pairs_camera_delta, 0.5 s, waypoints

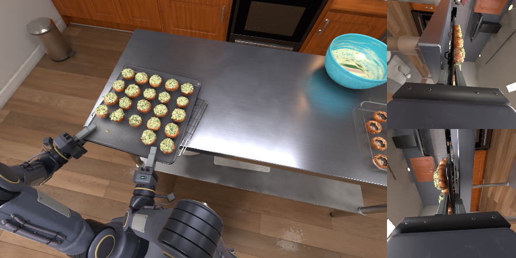R -138 80 694, 13 -88 46, 0 47 88, 15. L -371 -2 736, 67 -66 34, 0 -46 -89, 15. Camera 676, 0 -46 -89

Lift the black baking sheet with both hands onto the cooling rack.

R: position x=-2 y=+15 z=-6 rotation rx=+0.0 ry=+0.0 rz=-0.1 | L: position x=-10 y=+11 z=-5
